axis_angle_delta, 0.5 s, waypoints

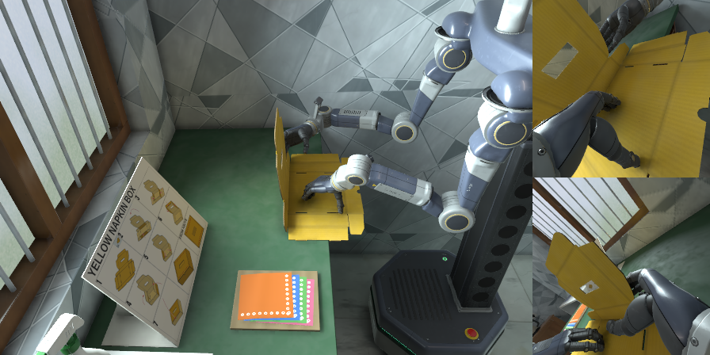R 581 -113 899, 2 99 -14, 100 -1 3, 66, tips 15 7 125, 21 87 125, 4 88 125, -12 88 121, -27 88 110. L 477 66 815, 0 -5 -100, -76 65 -3, 96, tips 15 11 122, 21 -105 124, 5 -106 125, -13 -107 122, -28 -104 102. Base. Camera 560 1091 1730, 8 -78 -62, -100 -6 -6

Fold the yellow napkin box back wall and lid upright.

right position: -1.0 0.4 -2.1; rotation: -0.62 -0.66 -0.42 18.6; gripper: 9.6; thumb: 0.0 -1.9 -0.2; index: 0.0 2.4 -0.4; middle: 0.0 1.9 0.0; ring: 0.0 1.9 0.0; little: -0.1 1.6 -0.7
left position: -0.3 0.0 -1.5; rotation: 0.22 0.98 0.00 2.2; thumb: 0.3 -0.4 0.1; index: 0.0 0.0 0.0; middle: -0.2 -0.3 0.2
base: 0.0 0.0 0.0
